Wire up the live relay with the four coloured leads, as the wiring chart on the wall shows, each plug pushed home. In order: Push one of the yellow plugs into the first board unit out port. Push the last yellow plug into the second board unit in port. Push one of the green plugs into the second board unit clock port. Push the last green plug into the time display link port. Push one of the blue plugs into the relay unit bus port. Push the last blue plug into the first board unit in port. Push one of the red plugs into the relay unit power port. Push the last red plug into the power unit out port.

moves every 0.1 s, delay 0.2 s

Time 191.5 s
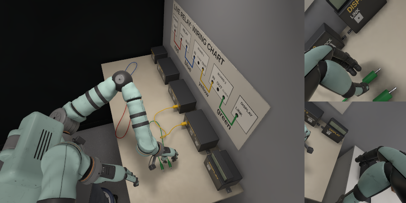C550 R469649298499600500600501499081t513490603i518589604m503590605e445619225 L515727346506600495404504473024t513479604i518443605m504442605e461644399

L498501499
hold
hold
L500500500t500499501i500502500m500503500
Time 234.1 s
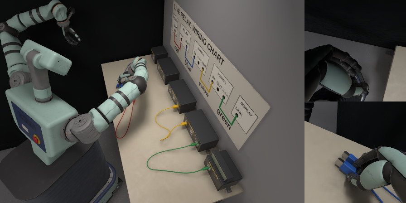C550 R447730480491599486403495524008t516542601i518564606m504561605e476666414 L381665510564576486573435480024t513479605i518442605m503442606e303635487

Rm500503501
hold
hold
R499486498
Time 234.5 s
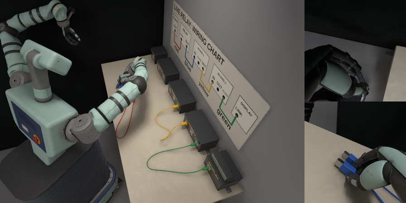C550 R448730480491599486403494524009t516541601i518564605m504561605e476665414 L381665510564576486573435480024t513479605i518442605m503442606e303635487

R499472498
R500463498
R501461498501498499500
R503465498504494496500
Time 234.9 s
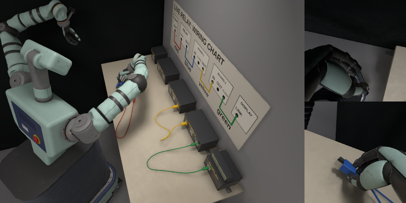C550 R447723480491599486403495524010t515541601i518564605m504563606e476662413 L381666510564576486573435480024t513479605i518442605m503442606e303635487

R505472498506490494500
R507481498508488493500
R508490498509487493500
R509495498510486492500
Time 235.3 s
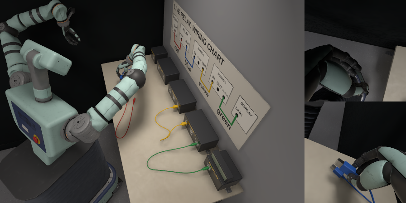C550 R449709480499600493401500513010t515542601i518564605m504563606e475653411 L381665510564576486573435480024t513479605i518442605m503442606e303635487

R509498497510486492500
R509498497509486492500
R508498498509486491500e498493498
R508499498510486491500e500493496
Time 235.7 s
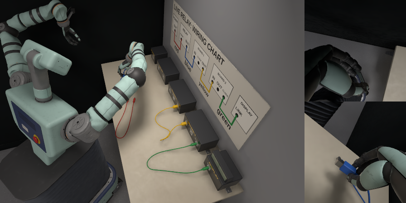C550 R454708480511599509401511493010t515542601i518564605m504563606e476649409 L381666510564576486573435480024t513479605i518442605m503442606e303635487

R509499498510486492500e501494496
R509499497509486492500e502496496
R510499497509486492500
R509498498509486492500
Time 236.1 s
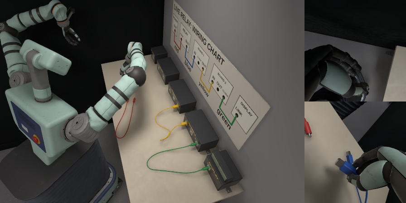C550 R458708480520594526407526474010t515542601i518564605m504563606e476645407 L381666510564576486573435480024t513479605i518442605m503442606e303634487

R509498498510486492500
R509499497510486492500
R510499497509487492500
R510499498509487492500
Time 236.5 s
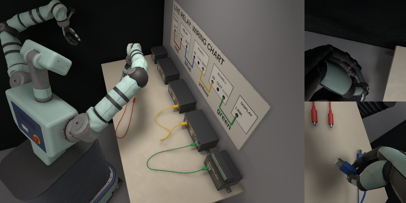C550 R462708481523586545419542460010t515542601i518564605m504563606e478643403 L381665510564576486573435480024t513479605i518442605m503442606e303635487

R510499498510486492500
R510499498510486491500
R510499498509486491500
R510499498509486492500
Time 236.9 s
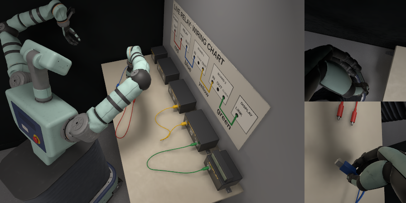C550 R467707481522576562434558452010t515542601i518564605m504563606e482642398 L381666510564576486573435480024t513479605i518442605m503442606e303635487

R510499498510487492500
R510499498510487492500
R510500498509486492500
R510500498509486492500
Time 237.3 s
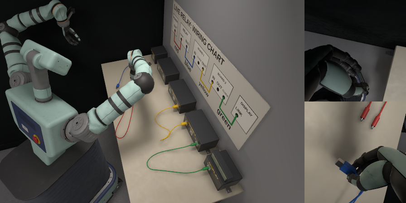C550 R471707481517563576454573450010t515542601i518564605m504563606e485642393 L381665510564576486573435480024t513479605i518442605m503442606e303635487

R511499499510486492500
R511499499510486492500
R510499498509486492500
R510499499510486492500
